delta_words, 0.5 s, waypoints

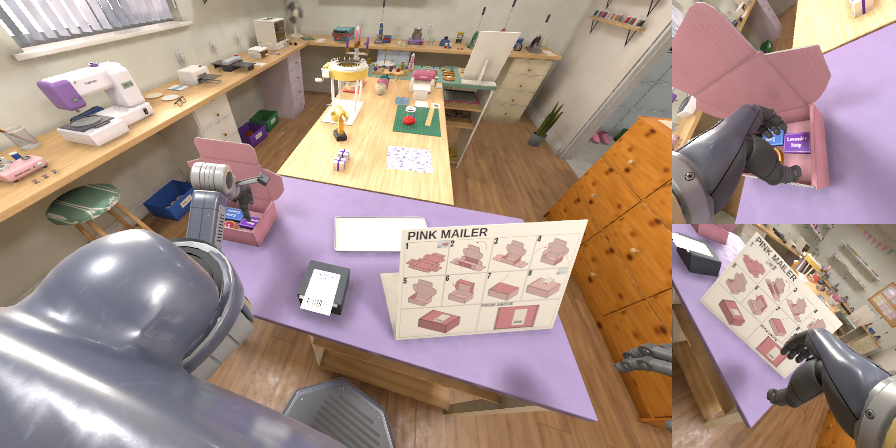R 472 419 33, -4 98 17, -27 -18 95, 60, tips 15 9 125, 21 84 126, 4 84 125, -13 85 121, -28 87 109. L -283 508 520, -1 100 0, 22 0 -98, 62, tips 15 -8 124, 21 -85 125, 4 -85 125, -13 -86 122, -28 -87 110. Base. Head 32 48. Camera 1430, 0 74 67, 100 0 0

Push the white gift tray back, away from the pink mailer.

R right 0t500500500i500500500m500500500r500500500l500500500 L right 101 near 17 cw 33 open 1t500500500i500500500r500500500l500498499 B500500500 E499500
